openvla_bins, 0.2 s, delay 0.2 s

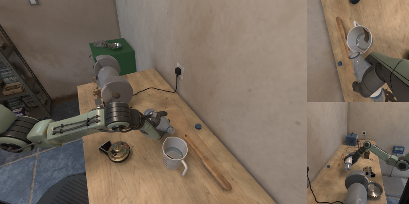R 55 75 619, 56 -36 75, 14 93 34, 17, tips 18 35 146, 27 71 148, 6 73 149, -16 88 145. Camera 1513, 0 -72 -69

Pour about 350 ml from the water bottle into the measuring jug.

128 126 126 144 123 135 5 128 128 128 128 128 128 128 128 128 128 128 128
